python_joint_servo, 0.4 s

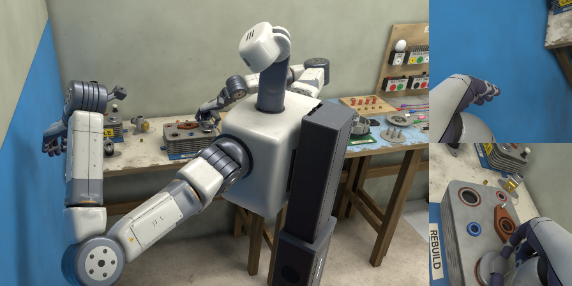R joints 96 82 -105 132 55 -54 53, 456 -288 98, 2 4 -100, 99 17 2, 10, tips 18 29 107, 18 63 108, 6 45 63, -10 42 56, -22 42 51. L joints 24 81 27 127 92 -106 32, 366 389 339, 0 0 -100, -100 4 0, 96, tips 15 12 123, 21 -106 124, 4 -106 125, -13 -107 122, -28 -104 102. Torso joints 654. Base. Camera -361 863 879, 48 -71 -52, -82 -58 3
right.servo_j([1.668, 1.435, -1.841, 2.310, 0.965, -0.941, 0.919])
right.gripper.move(0.010)
right.move_thumb(0.018, 0.029, 0.107)
right.move_index(0.018, 0.063, 0.108)
right.move_middle(0.006, 0.045, 0.063)
right.move_ring(-0.010, 0.042, 0.056)
right.move_little(-0.022, 0.042, 0.051)
left.servo_j([0.419, 1.408, 0.476, 2.211, 1.612, -1.845, 0.562])
left.gripper.move(0.096)
left.move_thumb(0.015, 0.012, 0.123)
left.move_index(0.021, -0.106, 0.124)
left.move_middle(0.004, -0.106, 0.125)
left.move_ring(-0.013, -0.107, 0.122)
left.move_little(-0.028, -0.104, 0.102)
torso.move(0.654)
base.move(0.000, 0.000, 0.000)

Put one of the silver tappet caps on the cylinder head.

right.servo_j([1.659, 1.434, -1.843, 2.308, 0.953, -0.932, 0.925])
right.gripper.move(0.000)
right.move_thumb(0.017, 0.034, 0.104)
right.move_index(0.020, 0.054, 0.103)
right.move_middle(0.006, 0.044, 0.063)
right.move_ring(-0.010, 0.043, 0.055)
right.move_little(-0.022, 0.041, 0.051)
